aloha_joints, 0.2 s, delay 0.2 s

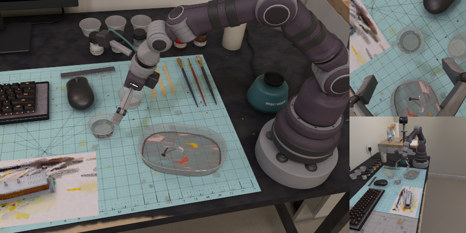R joints -36 42 -12 83 -8 33 10, 339 182 117, 35 16 -92, 42 -91 0, 92. Camera -1 585 653, 32 -60 -74, -84 -53 7
[-0.629, 0.736, -0.213, 1.440, -0.139, 0.580, 0.167, 1.00]

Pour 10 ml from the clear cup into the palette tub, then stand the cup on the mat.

[-0.558, 0.961, -0.196, 1.258, -0.173, 0.489, 0.132, 1.00]
